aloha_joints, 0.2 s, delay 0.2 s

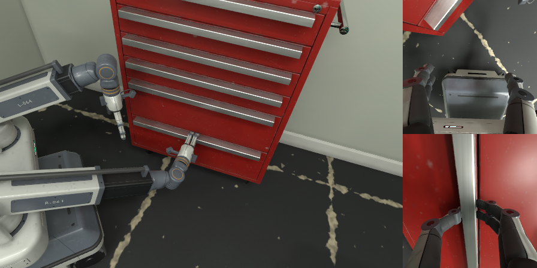R joints 3 69 144 100 -48 -112, 749 -27 178, 71 70 -11, 8 8 99, 13, tips 0 -13 144, 12 16 146, -12 17 146. L joints -15 109 21 0 -109 105, 454 63 304, 0 0 -100, 0 -100 0, 126, tips 0 75 145, 12 -74 147, -12 -74 147. Torso joints 56. Camera 345 -708 1032, 37 59 -72, 88 -46 9
[-0.259, 1.900, 0.021, 0.000, -1.901, 1.830, 1.00, 0.000, 0.075, 0.145, 0.012, -0.074, 0.147, -0.012, -0.074, 0.147, 0.052, 1.207, 0.144, 1.754, -0.842, -1.959, 0.10, 0.000, -0.013, 0.144, 0.012, 0.016, 0.146, -0.012, 0.017, 0.146, 0.056]

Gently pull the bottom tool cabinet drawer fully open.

[-0.260, 1.900, 0.021, 0.000, -1.901, 1.831, 1.00, 0.000, 0.075, 0.145, 0.012, -0.074, 0.147, -0.012, -0.074, 0.147, 0.084, 1.207, 0.128, 1.707, -0.861, -1.933, 0.00, 0.000, 0.026, 0.115, 0.012, -0.019, 0.126, -0.012, -0.019, 0.126, 0.056]
